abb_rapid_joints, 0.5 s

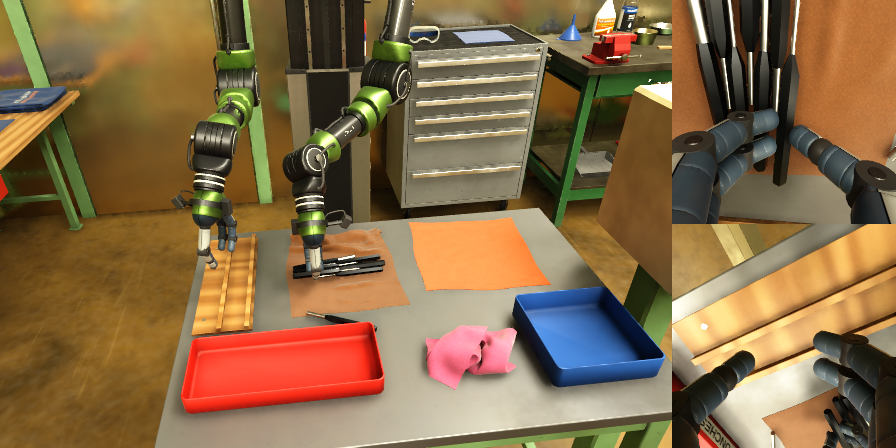R joints -3 4 93 -12 -58 -161, 557 -214 953, 0 1 -100, -97 23 0, 44, tips 0 -31 146, 12 30 147, -12 30 147. L joints -33 13 70 -32 -55 -126, 531 -17 884, 0 0 -100, 99 15 0, 8, tips 0 13 145, 12 -12 147, -12 -12 147. Torso joints 806. Base. Camera 1395 76 1560, -84 -4 -54, -3 100 -4
T_ROB_R: MoveAbsJ [-3.2,3.8,92.7,-12.0,-58.1,-160.8], vmax, fine, tool0;
T_ROB_R: g_MoveTo 43.7;
T_ROB_R: Set_thumb [0.0,-30.9,145.7];
T_ROB_R: Set_index [11.5,30.1,146.5];
T_ROB_R: Set_middle [-11.5,29.7,146.9];
T_ROB_L: MoveAbsJ [-33.3,12.6,70.0,-31.9,-54.9,-125.8], vmax, fine, tool0;
T_ROB_L: g_MoveTo 7.8;
T_ROB_L: Set_thumb [0.0,12.6,145.2];
T_ROB_L: Set_index [11.5,-12.3,146.7];
T_ROB_L: Set_middle [-11.5,-12.2,147.1];
Set_torso [805.6];
Set_base [0.0,0.0,0.0];

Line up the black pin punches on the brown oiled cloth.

T_ROB_R: MoveAbsJ [-3.2,3.7,92.8,-12.0,-58.1,-160.8], vmax, fine, tool0;
T_ROB_R: g_MoveTo 43.8;
T_ROB_R: Set_thumb [0.0,-30.7,145.7];
T_ROB_R: Set_index [11.5,30.2,146.5];
T_ROB_R: Set_middle [-11.5,29.4,147.0];
T_ROB_L: MoveAbsJ [-29.6,19.2,60.5,-20.3,-58.4,-134.3], vmax, fine, tool0;
T_ROB_L: g_MoveTo 0.0;
T_ROB_L: Set_thumb [0.0,1.8,140.8];
T_ROB_L: Set_index [11.5,-4.6,144.0];
T_ROB_L: Set_middle [-11.5,-3.0,143.8];
Set_base [-0.1,0.2,0.0];
